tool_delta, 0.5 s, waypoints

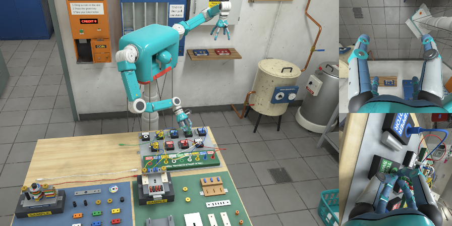R 182 1219 1423, 46 68 -56, -25 -51 -83, 1, tips 0 -2 120, 12 0 121, 0 13 121, -6 0 122. L 412 733 1946, 0 100 0, -59 0 -81, 126, tips 0 73 123, 73 0 123, 0 -73 123, -73 0 123. Base. Camera 1267, 3 60 80, 100 -4 0

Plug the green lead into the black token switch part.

R495496506501499500499t500526474i463500462m500462462r539500453 L502500501500500500500 B500500500
